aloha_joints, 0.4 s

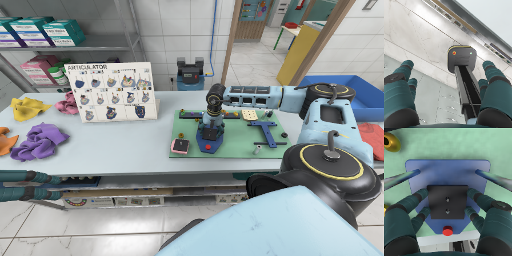R joints 71 76 -87 110 -100 77 -12, 420 -352 43, 0 0 -100, -69 -72 0, 63, tips 19 -40 131, 19 39 131, -19 39 131, -19 -41 131. L joints 125 65 -100 128 -65 98 -27, 350 216 275, 0 0 -100, 0 -100 0, 112, tips 19 66 131, 19 -66 131, -19 -66 131, -19 66 131. Torso joints 738. Base. Head -33 50. Camera 118 -43 574, 54 -35 -76, -55 -84 0
[2.176, 1.133, -1.750, 2.228, -1.142, 1.709, -0.468, 1.00, 0.019, 0.066, 0.131, 0.019, -0.066, 0.131, -0.019, -0.066, 0.131, -0.019, 0.066, 0.131, 1.236, 1.329, -1.515, 1.912, -1.740, 1.344, -0.203, 0.57, 0.019, -0.040, 0.131, 0.019, 0.039, 0.131, -0.019, 0.039, 0.131, -0.019, -0.041, 0.131, 0.738, 0.000, 0.000, 0.000, -0.580, 0.868]

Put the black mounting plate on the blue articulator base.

[2.174, 1.133, -1.751, 2.229, -1.145, 1.706, -0.468, 1.00, 0.019, 0.066, 0.131, 0.019, -0.066, 0.131, -0.019, -0.066, 0.131, -0.019, 0.066, 0.131, 1.269, 1.325, -1.564, 1.908, -1.740, 1.324, -0.200, 0.56, 0.019, -0.042, 0.131, 0.019, 0.040, 0.131, -0.019, 0.039, 0.131, -0.019, -0.042, 0.131, 0.739, 0.000, 0.000, 0.000, -0.580, 0.868]
